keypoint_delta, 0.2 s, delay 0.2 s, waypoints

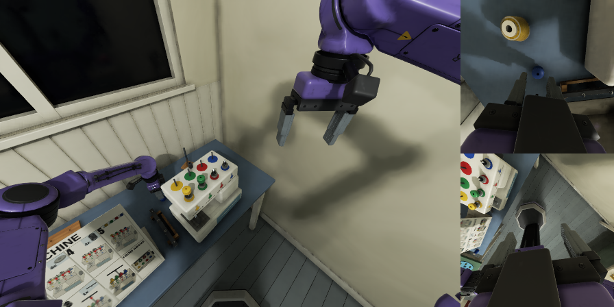R 160 198 261, 0 100 0, 100 0 3, 94. L -359 684 436, 0 100 0, 44 0 -90, 42. Base. Camera 1465, 0 68 73, 100 0 0

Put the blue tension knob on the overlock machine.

R500500500 L500508499501500503499499502 B500500500
